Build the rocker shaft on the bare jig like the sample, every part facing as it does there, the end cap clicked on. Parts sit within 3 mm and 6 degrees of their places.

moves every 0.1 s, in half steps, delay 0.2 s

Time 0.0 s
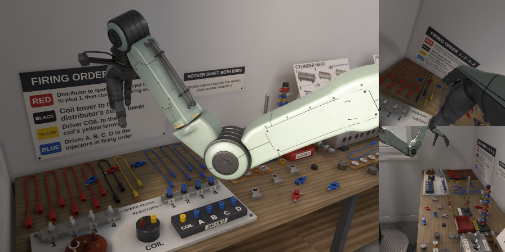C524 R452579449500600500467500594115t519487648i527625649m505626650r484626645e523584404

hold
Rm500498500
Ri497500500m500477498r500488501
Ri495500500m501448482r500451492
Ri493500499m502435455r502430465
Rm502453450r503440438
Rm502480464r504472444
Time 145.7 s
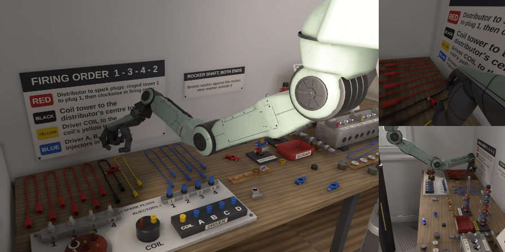C524 R428651522487594468407500537021t522529629i523584630m508552589r487548580e518606466

R500516500e500518500
R500534500e500532500
R500544500e500540500
R500544500e500542500
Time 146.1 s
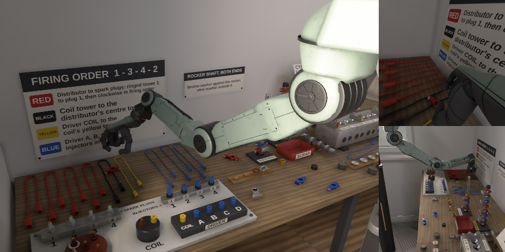C524 R428655522487594468407500537021t522529629i523584630m508552589r487548580e518610466

R500534500e500540500
R500518500e500526500
hold
hold
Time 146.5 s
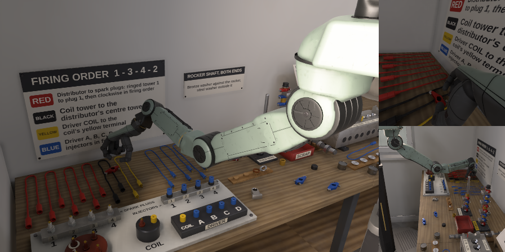C524 R428663522487594468407500537021t522529629i523584630m508552589r487548580e518618466

hold
hold
R492502506
R486500513
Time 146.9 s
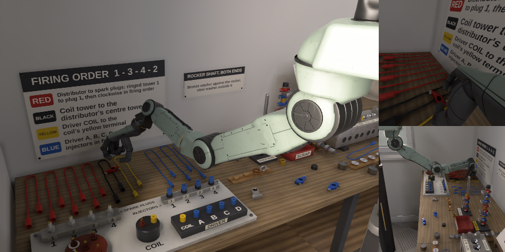C524 R428663522487594468407500537021t522529629i523584630m508552589r487548580e518618466

R486498513
R489500509
hold
R498498501
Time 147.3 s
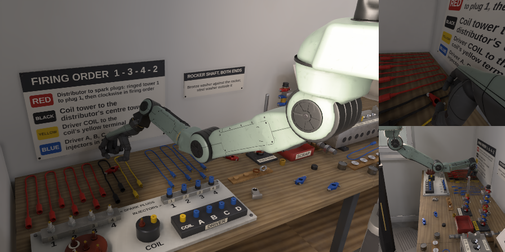C524 R425663525488594468407500537021t522529629i523584630m508552589r487548580e516612469

hold
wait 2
R499518496
R496536493
R496542491
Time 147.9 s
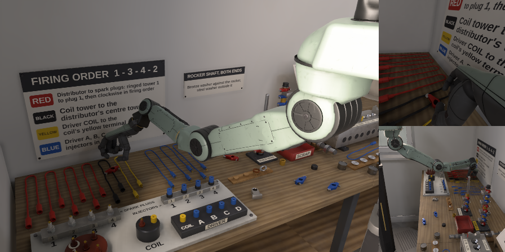C524 R425663525487594468407500537021t522529629i523584630m508552589r487548580e515612468

R496538493t500502500i500498500
R497532495t500505500i500495500
R499524496
R501514498i500495500
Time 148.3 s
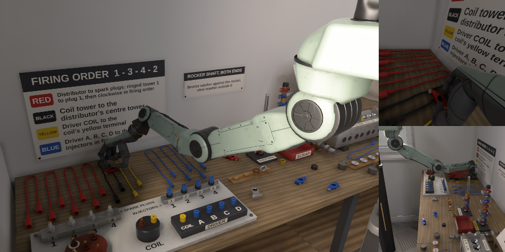C524 R424672523487594468407500537019t522529629i523583630m508552589r487548580e515613468

R500506500500498500500i501495500
R500500500t500501500i501495500
Rt500502500i501495500
Rt500503500i500495500
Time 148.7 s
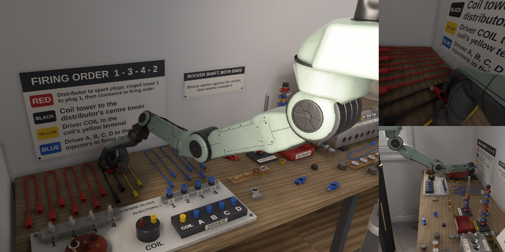C524 R424675523488594468407500536012t522534629i524577631m508552589r487548580e515612468

Rt500499500i500499500
Rt500502498i500498498m500500499r500500499
Rt501505497i501495497m500500496r500500496
Rt501507497i501494497
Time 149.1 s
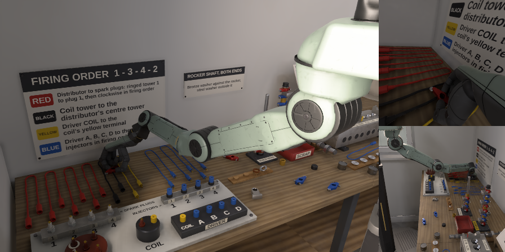C524 R424675523488594468407500536010t522534629i524574631m508552589r487548580e515613468

Rm500500496r500500496
Rt500506498i501492497m500500496r500500497
R499498502m500500496r500500497
Rm500500496r500500497
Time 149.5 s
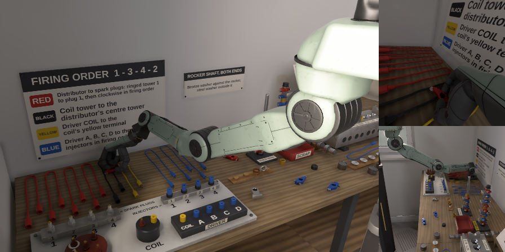C524 R424675523488594468407500536008t523536628i524574630m508552585r487548575e515613468

Rm500500496r500501497
hold
Rm500500497r500501497
R501486498
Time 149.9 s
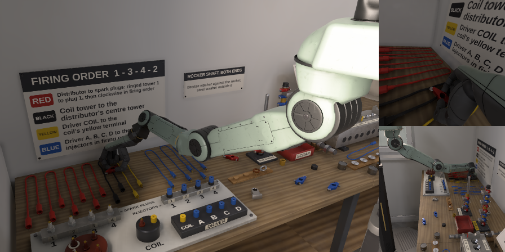C524 R424675523488594468407500536008t522536628i524574631m508553579r487549571e515612468

R501460496m500501498r500501498
R503438488500498500500
R509428476500496500500m500501499r500502499
R513424464500494500500
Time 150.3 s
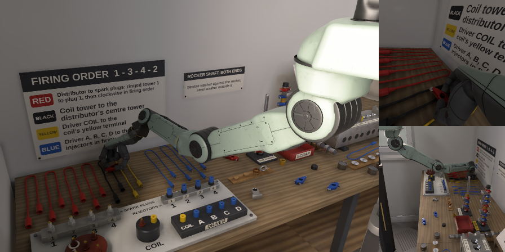C524 R424669522487594468407500536008t522536628i524574631m508553577r487550569e516615467

R515416456500492500500
R517410451498492499500
R520410447499492498500
R520410447499490498500
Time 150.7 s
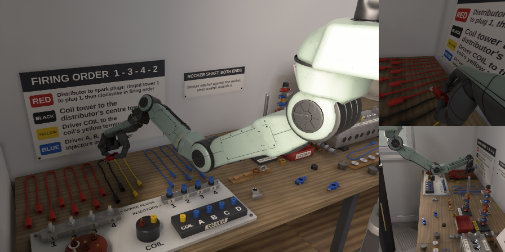C524 R427651514488594469405499532008t522536628i524574631m508554576r487552568e518621462

R520410447496490499500
R519410449496490499500
R517412449498490499500
R516416453498492499500
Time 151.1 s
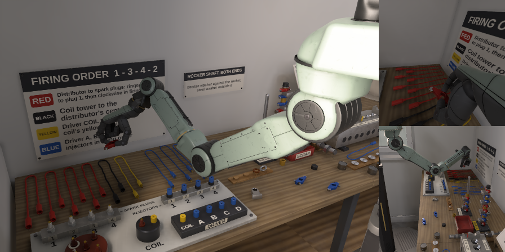C524 R432631503490594468404499527008t522536628i524574631m508554576r487552568e516621461

R513434464498492499500
R509454476
R503478488
hold
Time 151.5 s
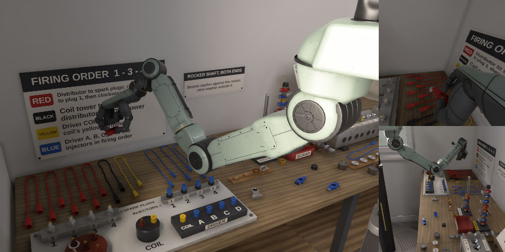C524 R435615493492594468402499521008t522536628i524574631m508554576r487552568e514618462

hold
R500500500
R500498500
R500488500e499486502
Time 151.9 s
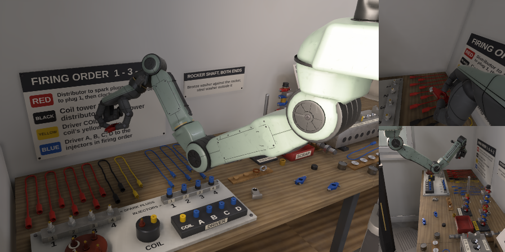C524 R435614493492594467402500521008t522536628i524574631m508554576r487552568e514618462

R500472500e499470502
R500458500e499458502
R502450499e497452503
R502448499e497452503
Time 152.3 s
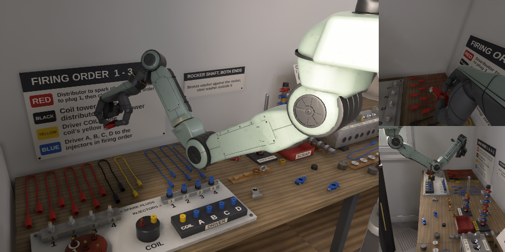C524 R435608493493594467402500521008t522536628i524574631m508554576r487552568e514612462

R500454500e498454501
R500458500e498456501
R500460500e498458499
R500462500e500458500
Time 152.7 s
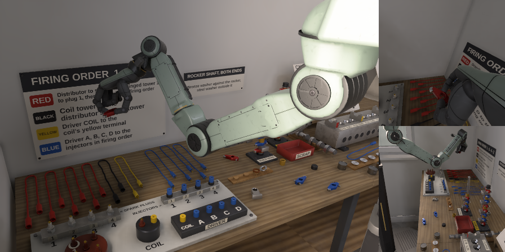C524 R435597493493594467402500521008t522536628i524574631m508554576r487552568e513602463

R500470500e503462497
R500486500
hold
hold
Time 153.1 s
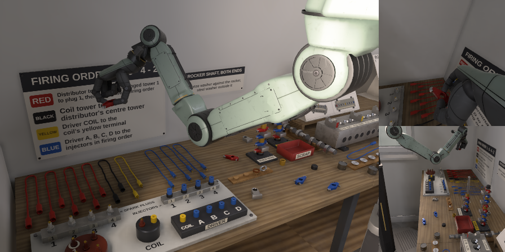C524 R435591493492594467402500521008t522536628i524574631m508554576r487552568e514595462

hold
hold
hold
B493500500
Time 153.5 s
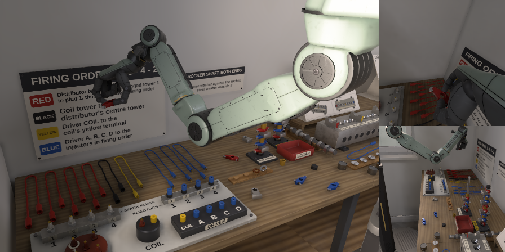C524 R435591493492594467402500521008t522536628i524574631m508554576r487552568e514595462

B480500500
B467500500
B461500500
B462500500
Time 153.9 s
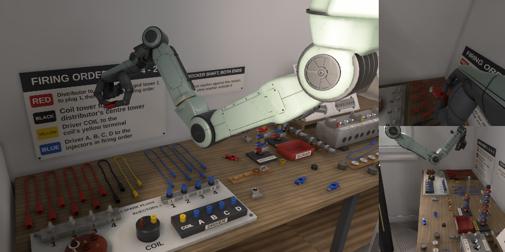C524 R441592489493594466402500521008t522536628i524574631m508554576r487552568e520595457

B471500500
B486500500
B498500497
B501500491
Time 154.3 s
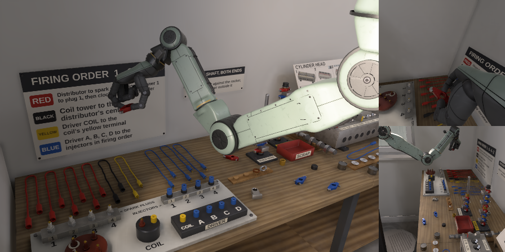C524 R452590479492594467402499521008t522536628i524574631m508554576r487552568e530596449

B501500482
B500500474
R506494500500500500500 B500500467
B500500461
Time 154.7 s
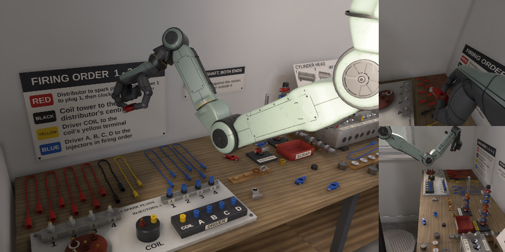C524 R456591487491594467403500526008t522536628i524574631m508554576r487552568e533595453

B500500454
R499502502 B500500449
B500500444
R504498499t500505499i502491496 B500500441
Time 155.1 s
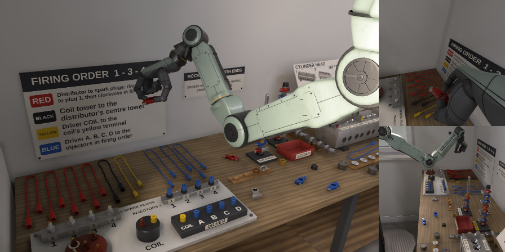C524 R473591506487594469408500539008t522536628i524574631m508554576r487552568e544595462

B500500437
B500500435
B500500434
B500500435
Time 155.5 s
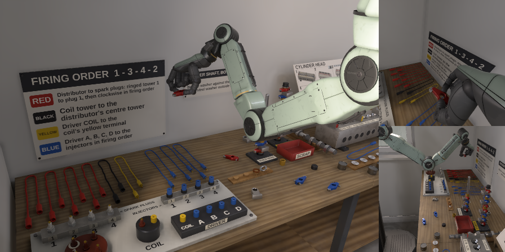C524 R500591528481594472417500556009t522536629i524573631m508554576r487552568e562595471

B500500435
R500498500 B500500436
B500500439
B500500443
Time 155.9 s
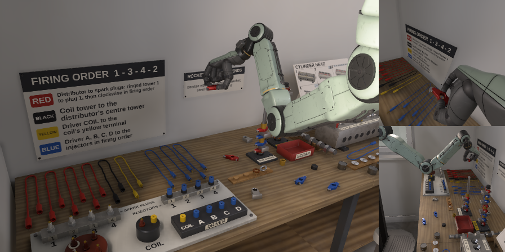C524 R533591545476594476430500571009t522536629i524573631m508554576r487552568e581595477

B500500447
B500500452
B500500458
R498500499 B500500465
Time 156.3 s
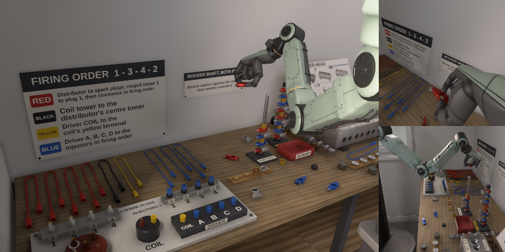C524 R562591554472594480442500582009t522536629i524573631m508554576r487552568e598595478

B500500472
B500500479
R496498499 B500500486
hold
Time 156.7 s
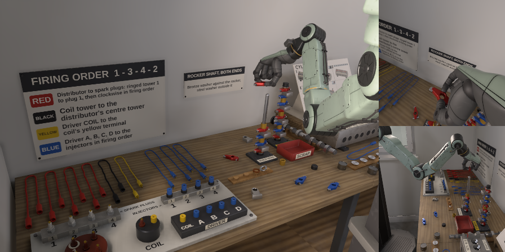C524 R578591557470594483450500587009t522536629i524573631m508554576r487552568e607595478

hold
R498500499
hold
hold
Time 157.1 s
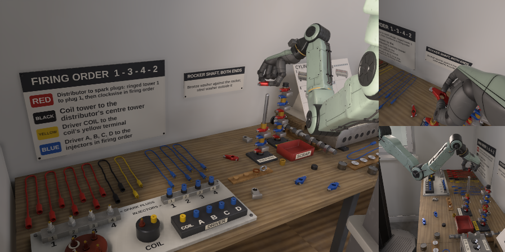C524 R579591557470594483451500587009t522536629i524573631m508554576r487552568e608595478

hold
R506514500
R512528501501500498500
R512530501
R510526503
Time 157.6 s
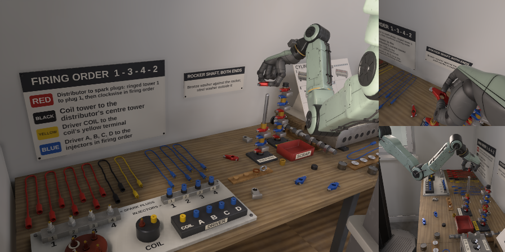C524 R580593557471594483451500587009t522536629i524573631m508554576r487552568e608597477

R506524502
R502524501
R500526500
R500530500
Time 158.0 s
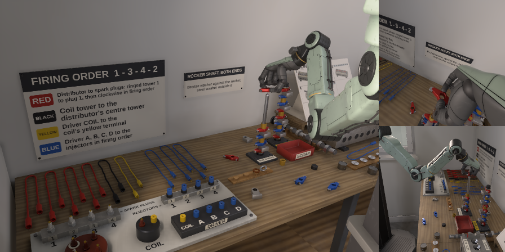C524 R582599557471594483451500587009t522536629i524573631m508554576r487552568e609599475

R500538500502494499500
R499548498500486500500t501506498i501492496
R499566498500478500500
R498586499500472500500
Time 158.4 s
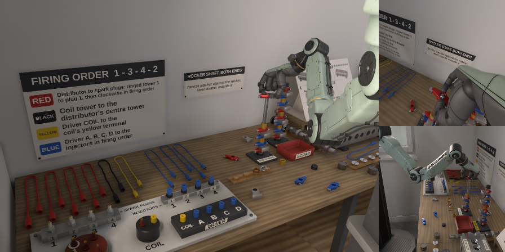C524 R582607558472594483448500585009t522536629i524573631m508554576r487552568e609602473

R498594499500470500500
R499588498500472500500t501505498i501494497
R499566498502480501500t500502499i500498499
R501542498502488501500t500499500i500501500
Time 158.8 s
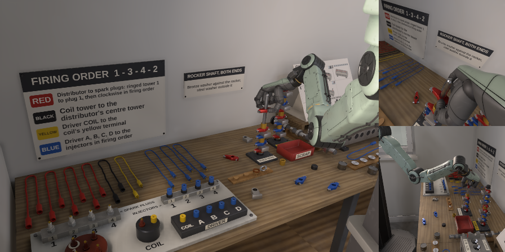C524 R582625557476594477432500573009t522536629i524573631m508554576r487552568e609602472

R501520498
R498506499500498500500t500498500
Ri500500499
R500498500t500496501i500503500
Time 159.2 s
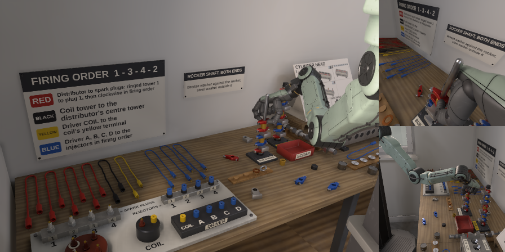C524 R582633557477594475426500567010t522535629i524575631m508554576r487552568e609602472

Rt500493500i499509499m500499504r500499503
Rt501493500i499510500m500499508r500497507
Rt500496500i499506500m500498509r500497508
Rt501500500m500500507r500498508
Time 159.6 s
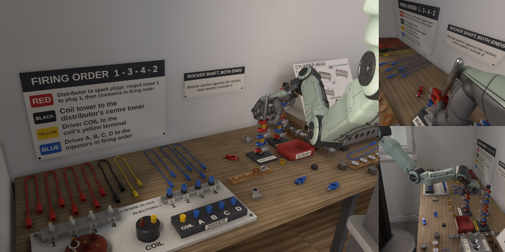C524 R582633557478594475426500567019t522529629i523581630m508553578r487551569e609602472

R500498500t500501500m500500505
R503480503m500501504r500500503
R508462509
R520462523r500500501
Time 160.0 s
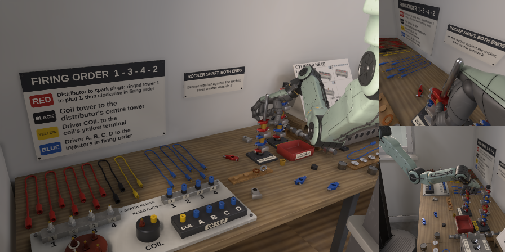C524 R582633557478594475426500567022t522528629i523585631m508552587r487548578e609602473

R532470534501502498500
R536464540501508498500
R533450537502516499500
R525428528506524495500
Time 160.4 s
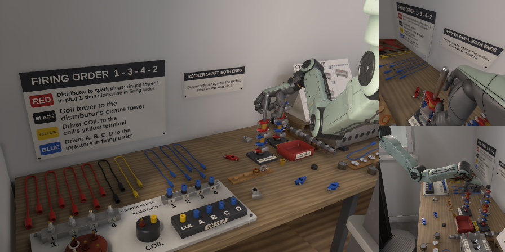C524 R587625563478594476427500568022t522528629i523585631m508553589r487548580e613594479

R519414520506530493500
R514408517504532495500
R512408516504534495500
R512412516504532493500
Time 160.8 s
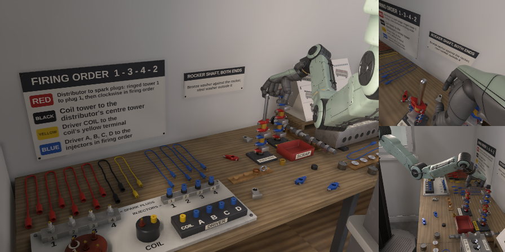C524 R592608569477596483441500581022t522528629i523585631m508553589r487548580e614590481

R513418514502530494500
R509434511501524496500
R506454508501516496500
R503476505501508496500
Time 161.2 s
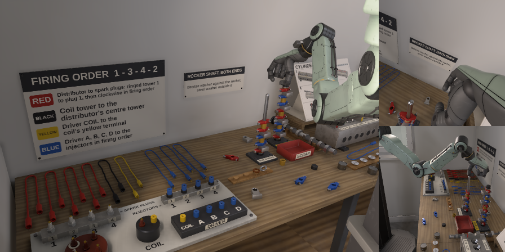C524 R595589573477597491462500593022t522528629i523585631m508553589r487548580e613585484

hold
R500500500500500500500
hold
B501500500
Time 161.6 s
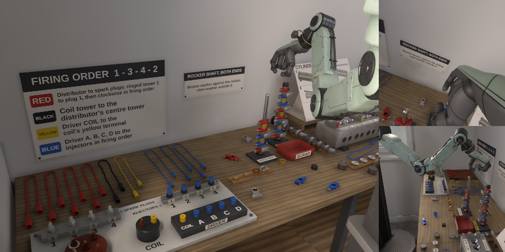C524 R596585574479597493468500595022t522528629i523585631m508553589r487548580e612584485

B509500500
R500502500 B522500500
B534500500
B540500499
B537500499
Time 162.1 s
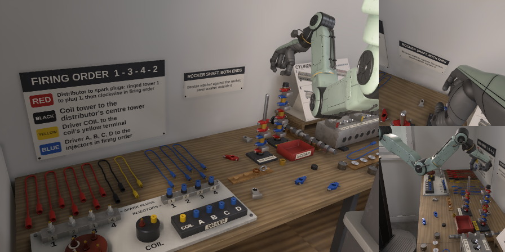C524 R595584579479597494468499595022t522528629i523585631m508553589r487548580e612584493

B526500500
B511500500
R500490487
hold
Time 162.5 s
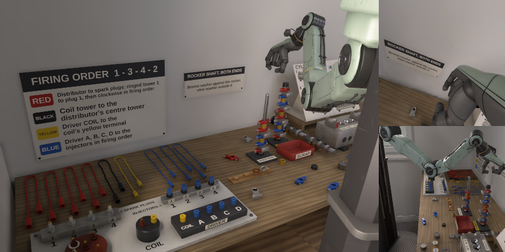C524 R595586595479597492468501595022t522528629i523585631m508553589r487548580e611584505

hold
hold
hold
hold
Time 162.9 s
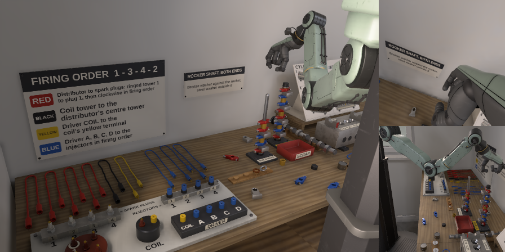C524 R595585593479597493468500595022t522528629i523585631m508553589r487548580e611584505

hold
hold
hold
R493524502501510496500
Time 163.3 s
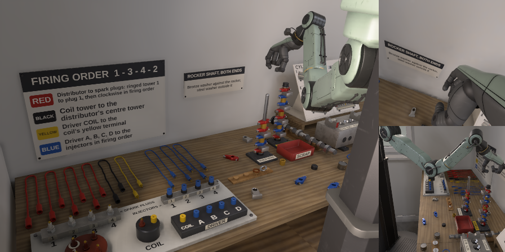C524 R595585594479597493468500595022t522528629i523585631m508553589r487548580e611584505

R485548502502518494500
R477568501502526492500
R472580502501532488500
R472586502501532488500
